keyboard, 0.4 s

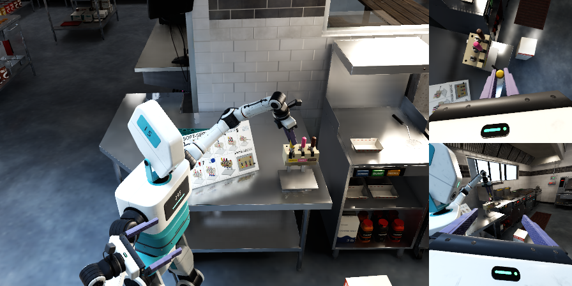R -196 954 855, 76 7 64, 61 23 -76, 128. L 335 1011 1479, 35 93 14, 37 0 -93, 20. Base. Camera 1397, -2 56 83, 100 4 0

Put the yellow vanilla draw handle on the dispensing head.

L> d14 f18 w74 q17 x20
